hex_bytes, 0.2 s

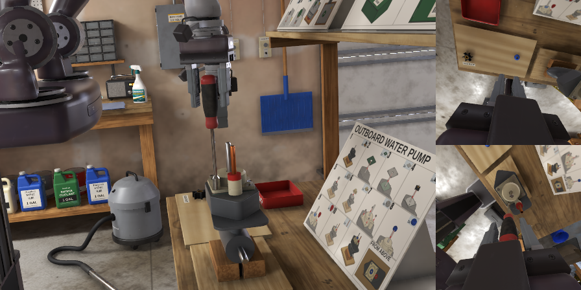R -25 143 984, -1 100 -1, 96 1 -26, 48. L -8 249 1305, 0 100 0, 14 0 -99, 19. Base. Camera 533, -2 23 97, 100 7 0

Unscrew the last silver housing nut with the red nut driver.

8078027F780A807D487C5800800800800800800CC0800800800
